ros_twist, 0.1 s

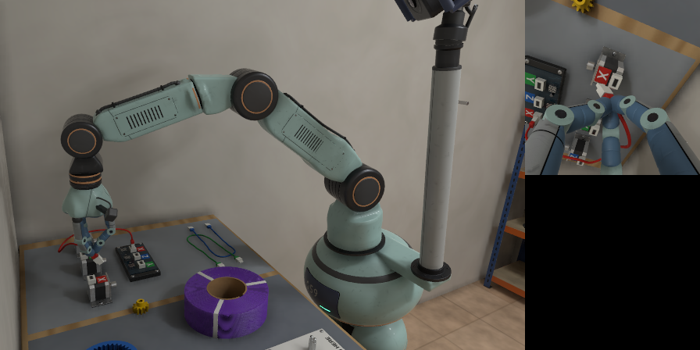R 588 -126 131, -1 -8 -100, 99 -16 0, 0, tips 0 -8 146, 6 1 149, -6 1 149. Base. Camera 682 716 552, -50 -82 -29, -86 51 6

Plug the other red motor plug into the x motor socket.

twist: {linear: {x: -0.004, y: -0.004, z: 0.002}, angular: {x: 0.37, y: -0.03, z: 0.84}}
gripper: {position: 0.020}
thumb: {thumb_x: 0.000, thumb_y: 0.010, thumb_z: 0.000}
index: {index_x: -0.011, index_y: -0.010, index_z: -0.010}
middle: {middle_x: 0.001, middle_y: 0.000, middle_z: -0.010}
cmd_vel: {linear: {x: 0.000, y: 0.000}, angular: {z: 0.00}}
